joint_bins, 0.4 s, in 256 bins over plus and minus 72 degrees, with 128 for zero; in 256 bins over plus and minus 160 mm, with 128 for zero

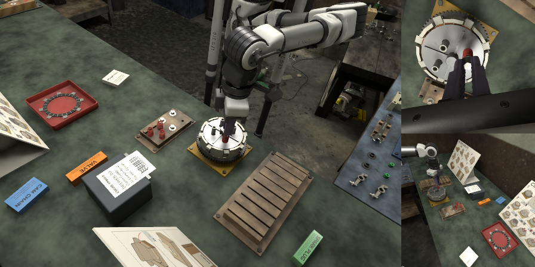R joints -63 114 84 99 65 92 -149, 725 81 126, 0 0 -100, 93 37 0, 11. Torso joints 544. Base. Camera 1192 152 610, -64 -20 -74, -36 93 7

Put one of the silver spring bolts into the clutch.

128 127 129 129 129 127 128 0 128 128 128 128
